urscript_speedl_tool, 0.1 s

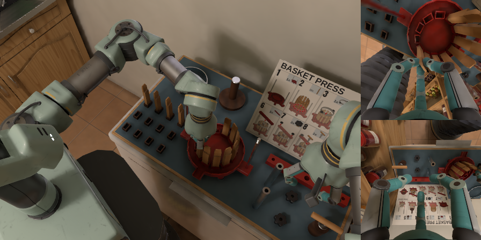R 269 628 219, 0 100 0, -43 0 91, 44, tips 0 -30 146, 26 15 146, -26 15 147. L 42 808 421, 2 100 1, 90 -2 43, 5, tips 0 13 148, 8 -5 148, -7 -5 147. Base. Camera 990, -2 85 52, 100 3 0

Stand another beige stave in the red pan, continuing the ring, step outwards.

speedl(in_tool([0.000, 0.000, 0.000, 0.00, 0.00, 0.00]), a=5) # right
rq_move(176) # right
set_thumb([0.000, 0.000, 0.000]) # right
set_index([0.000, 0.000, 0.000]) # right
set_middle([0.000, 0.000, 0.000]) # right
speedl(in_tool([0.002, -0.011, 0.023, 0.05, 0.02, 0.00]), a=5) # left
rq_move(255) # left
set_thumb([0.000, 0.000, 0.000]) # left
set_index([0.000, 0.000, 0.000]) # left
set_middle([0.000, 0.000, 0.000]) # left
set_base([0.000, 0.000, 0.00])
